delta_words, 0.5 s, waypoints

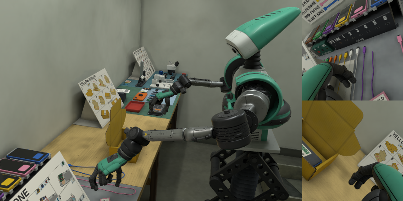R 74 585 1479, -17 99 -1, -98 -17 -5, 56, tips 15 11 124, 24 82 125, 6 82 125, -10 41 65, -22 39 59. L -125 639 865, -3 100 -1, 96 3 29, 62, tips 15 -8 124, 24 -85 125, 6 -85 125, -10 -40 66, -21 -39 60. Base. Camera 1540, 2 33 94, 100 -6 0

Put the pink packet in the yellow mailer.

R right 1 near 1 tipaway 0t500500500i500501500m500501500r500500500l501500499 L left 5 down 51 away 12 tipright 1 open 1t500500500m500500500r500500499l500500500 B500500500
